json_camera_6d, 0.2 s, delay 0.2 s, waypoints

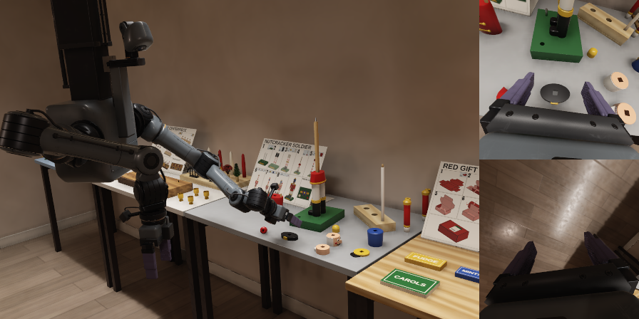R -214 280 1258, 7 97 23, 20 -24 95, 94. L 189 238 1846, 61 44 66, 68 13 -72, 94. Base. Camera 1532, -7 -97 -23
{"right": {"position": [-0.214, 0.280, 1.258], "rotation": [-0.978, 0.022, 0.207, 0.196, -0.243, 0.950], "gripper": 0.094}, "left": {"position": [0.189, 0.238, 1.846], "rotation": [0.399, -0.889, 0.223, 0.684, 0.126, -0.719], "gripper": 0.094}, "base": [0.000, 0.000, 0.000]}

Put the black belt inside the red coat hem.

{"right": {"position": [-0.213, 0.280, 1.259], "rotation": [-0.978, 0.022, 0.207, 0.196, -0.244, 0.950], "gripper": 0.094}, "left": {"position": [0.186, 0.255, 1.847], "rotation": [0.375, -0.897, 0.236, 0.715, 0.117, -0.690], "gripper": 0.094}, "base": [0.000, 0.000, 0.000]}
